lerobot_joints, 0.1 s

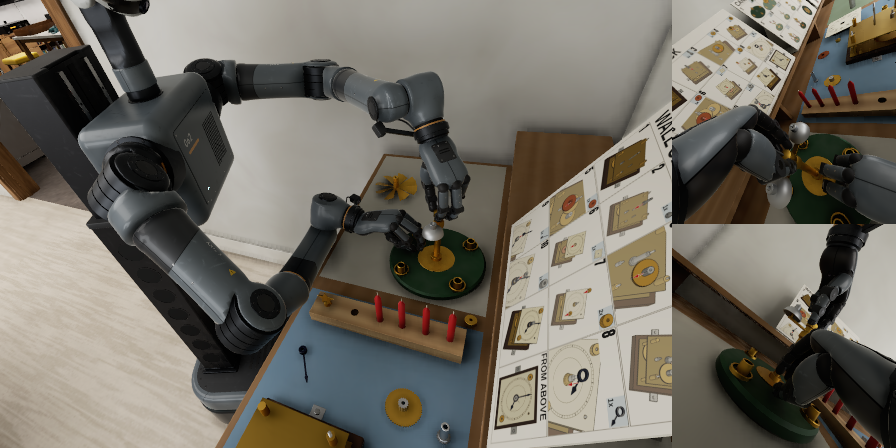R joints 40 41 -81 107 -32 -102 109, 563 -122 42, 64 -32 -70, 63 -32 71, 11, tips 17 33 123, 25 61 124, 6 61 124, -13 40 67. L joints 79 25 -61 81 81 -61 0, 604 -148 160, 0 -2 -100, -36 93 -2, 15, tips 18 -31 124, 25 -62 124, 6 -63 125, -14 -43 57. Torso joints 564. Base. Camera 475 -691 629, -11 74 -66, 99 2 -14
{"right_j1.pos": 40.3, "right_j2.pos": 40.8, "right_j3.pos": -80.6, "right_j4.pos": 106.7, "right_j5.pos": -31.5, "right_j6.pos": -102.1, "right_j7.pos": 108.6, "right_grip.pos": 12, "right_thumb_x.pos": 16.8, "right_thumb_y.pos": 33.1, "right_thumb_z.pos": 123.4, "right_index_x.pos": 24.8, "right_index_y.pos": 60.8, "right_index_z.pos": 124.3, "right_middle_x.pos": 5.6, "right_middle_y.pos": 61.3, "right_middle_z.pos": 124.1, "right_ring_x.pos": -13.1, "right_ring_y.pos": 40.3, "right_ring_z.pos": 66.6, "left_j1.pos": 78.8, "left_j2.pos": 24.6, "left_j3.pos": -61.1, "left_j4.pos": 81.0, "left_j5.pos": 80.6, "left_j6.pos": -60.8, "left_j7.pos": -0.1, "left_grip.pos": 16, "left_thumb_x.pos": 17.7, "left_thumb_y.pos": -30.9, "left_thumb_z.pos": 124.1, "left_index_x.pos": 24.9, "left_index_y.pos": -62.0, "left_index_z.pos": 124.5, "left_middle_x.pos": 5.6, "left_middle_y.pos": -63.5, "left_middle_z.pos": 124.7, "left_ring_x.pos": -13.5, "left_ring_y.pos": -42.7, "left_ring_z.pos": 56.5, "t1.pos": 564.1, "forward.pos": 0.0, "left.pos": 0.0, "turn_left.pos": 0.0}

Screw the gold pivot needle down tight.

{"right_j1.pos": 40.1, "right_j2.pos": 40.9, "right_j3.pos": -80.8, "right_j4.pos": 106.3, "right_j5.pos": -31.1, "right_j6.pos": -101.6, "right_j7.pos": 108.7, "right_grip.pos": 26, "right_thumb_x.pos": 15.1, "right_thumb_y.pos": 19.6, "right_thumb_z.pos": 125.6, "right_index_x.pos": 24.8, "right_index_y.pos": 60.7, "right_index_z.pos": 124.3, "right_middle_x.pos": 5.6, "right_middle_y.pos": 61.5, "right_middle_z.pos": 124.2, "right_ring_x.pos": -13.1, "right_ring_y.pos": 40.3, "right_ring_z.pos": 66.5, "left_j1.pos": 78.7, "left_j2.pos": 24.8, "left_j3.pos": -61.4, "left_j4.pos": 81.5, "left_j5.pos": 79.4, "left_j6.pos": -60.5, "left_j7.pos": 2.0, "left_grip.pos": 18, "left_thumb_x.pos": 18.4, "left_thumb_y.pos": -30.5, "left_thumb_z.pos": 124.0, "left_index_x.pos": 24.9, "left_index_y.pos": -64.0, "left_index_z.pos": 124.5, "left_middle_x.pos": 5.6, "left_middle_y.pos": -65.5, "left_middle_z.pos": 124.7, "left_ring_x.pos": -13.6, "left_ring_y.pos": -41.9, "left_ring_z.pos": 56.5, "t1.pos": 563.7, "forward.pos": 0.1, "left.pos": 0.0, "turn_left.pos": 0.0}
